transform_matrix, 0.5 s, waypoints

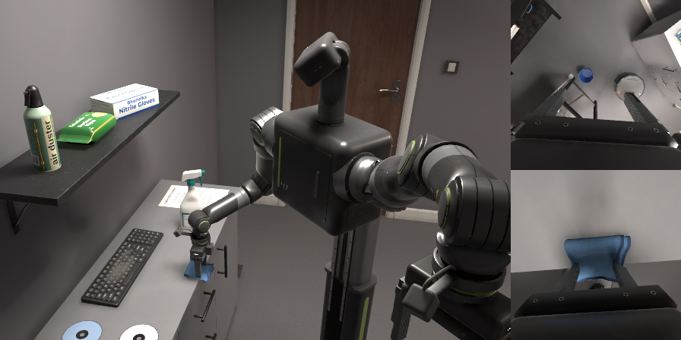R 239 -414 815, 0 0 -100, -71 -71 0, 62. L 470 642 1478, 0 0 -100, 0 -100 0, 110. Camera 872 831 1920, -51 -73 -45, -82 57 2
right matrix: 0.708 -0.706 0.005 0.239 -0.706 -0.708 -0.004 -0.414 0.007 0.000 -1.000 0.815; gripper: 0.062
left matrix: 1.000 -0.002 -0.002 0.470 -0.002 -1.000 -0.001 0.642 -0.002 0.001 -1.000 1.478; gripper: 0.110

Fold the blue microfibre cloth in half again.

right matrix: 0.708 -0.704 0.057 0.234 -0.706 -0.706 0.057 -0.412 0.001 -0.081 -0.997 0.827
left matrix: 1.000 -0.002 -0.001 0.471 -0.002 -1.000 0.000 0.642 -0.001 0.000 -1.000 1.478
